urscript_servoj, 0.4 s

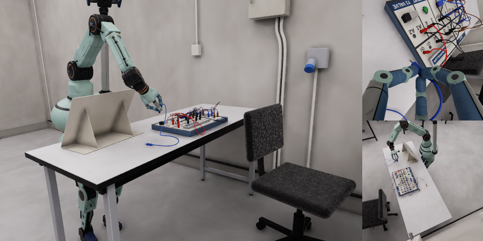R joints 5 39 96 56 59 -77, 506 132 921, -2 70 -71, 84 39 37, 7, tips 0 -17 146, 8 2 143, -9 2 143. Torso joints 278. Base. Camera 1478 -846 1174, -63 74 -23, 77 64 -3
servoj([0.0818, 0.6794, 1.6833, 0.9716, 1.0242, -1.3516])
rq_move(243)
set_thumb([0.000, -0.017, 0.146])
set_index([0.008, 0.002, 0.143])
set_middle([-0.009, 0.002, 0.143])
set_torso([0.278])
set_base([0.000, 0.000, 0.0000])

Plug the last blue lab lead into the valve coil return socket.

servoj([-0.0189, 0.6572, 1.7400, 1.0111, 0.9818, -1.8323])
rq_move(255)
set_thumb([0.000, -0.018, 0.146])
set_index([-0.002, 0.001, 0.138])
set_middle([0.001, 0.001, 0.138])
